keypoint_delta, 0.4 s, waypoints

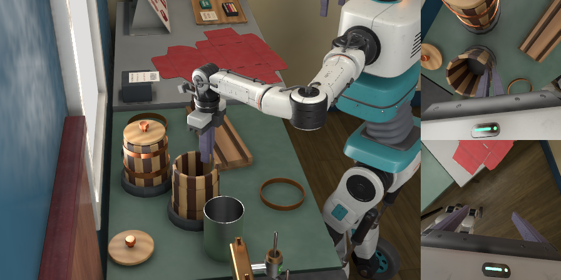R 463 809 2024, 0 100 0, 62 0 78, 128. L -7 966 1294, 0 100 0, 53 0 85, 9. Base. Camera 1130, 0 57 82, 100 0 0

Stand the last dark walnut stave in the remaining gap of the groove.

L500497500511499518489499482 B500500500
